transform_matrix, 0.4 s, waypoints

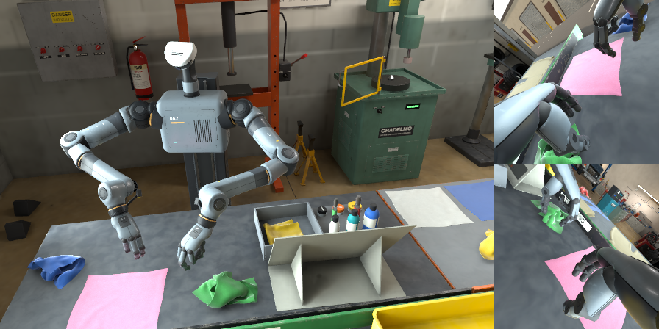R 580 -139 908, 1 0 -100, 81 58 1, 46, tips 17 15 123, 26 78 124, 6 78 124, -13 41 67. L 623 72 906, 0 0 -100, -76 65 0, 46, tips 16 -15 123, 26 -78 124, 6 -78 124, -13 -40 67. Base. Camera 1497 336 1782, -86 -7 -50, -6 100 -4
right matrix: -0.585 0.811 0.006 0.580 0.811 0.585 0.001 -0.139 -0.002 0.005 -1.000 0.908; gripper: 0.046; thumb: 0.017 0.015 0.123; index: 0.026 0.078 0.124; middle: 0.006 0.078 0.124; ring: -0.013 0.041 0.067
left matrix: -0.647 -0.763 -0.003 0.623 -0.763 0.647 -0.002 0.072 0.003 0.001 -1.000 0.906; gripper: 0.046; thumb: 0.016 -0.015 0.123; index: 0.026 -0.078 0.124; middle: 0.006 -0.078 0.124; ring: -0.013 -0.040 0.067
base: 0.000 0.000 0.000

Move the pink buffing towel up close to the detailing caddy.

right matrix: -0.270 0.963 0.002 0.688 0.963 0.270 -0.002 -0.235 -0.002 0.002 -1.000 0.906; gripper: 0.045; index: 0.027 0.077 0.124
left matrix: -0.248 -0.969 0.002 0.672 -0.969 0.248 0.000 0.010 0.000 -0.002 -1.000 0.904; gripper: 0.045; thumb: 0.017 -0.015 0.123; index: 0.027 -0.077 0.124
